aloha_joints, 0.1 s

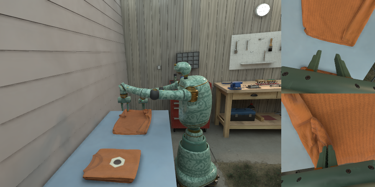R joints 74 35 -64 84 110 -122 -6, 556 -225 77, -1 0 -100, 100 2 -1, 3. L joints 105 18 -80 38 129 -127 -25, 660 244 246, 0 1 -100, -100 0 0, 38. Torso joints 285. Base. Camera 317 1478 723, 15 -96 -25, -99 -13 -7
[1.839, 0.315, -1.400, 0.662, 2.247, -2.214, -0.439, 0.34, 1.285, 0.612, -1.112, 1.471, 1.923, -2.129, -0.105, 0.03, 0.285, 0.000, 0.000, 0.000]

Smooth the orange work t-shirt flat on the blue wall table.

[1.839, 0.315, -1.400, 0.662, 2.247, -2.214, -0.439, 0.34, 1.263, 0.557, -1.090, 1.356, 1.838, -2.080, -0.203, 0.00, 0.285, 0.000, 0.000, 0.000]
